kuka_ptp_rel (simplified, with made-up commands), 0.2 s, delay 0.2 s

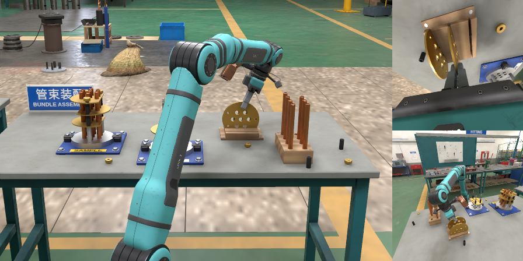R joints 51 24 77 20 93 -123, 608 -563 123, 13 39 -91, -94 33 1, 4. Base. Camera -1176 277 680, 89 -32 -32, -34 -94 0

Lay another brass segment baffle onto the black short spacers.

PTP_REL {A1 0.63, A2 -1.47, A3 0.13, A4 3.97, A5 2.85, A6 6.97}
GRIP(0.0)
